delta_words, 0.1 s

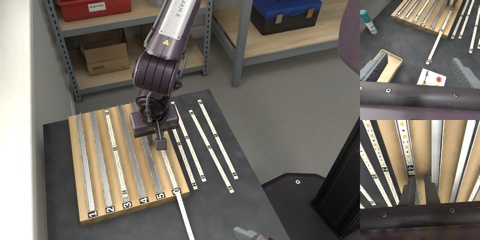R -74 701 580, -7 97 23, -96 0 -29, 15. L 54 572 220, -52 60 60, 78 5 62, 110. Camera 743, -1 74 68, 100 1 0

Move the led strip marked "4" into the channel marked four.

R left 3 up 11 away 8 L right 0 tipaway 0
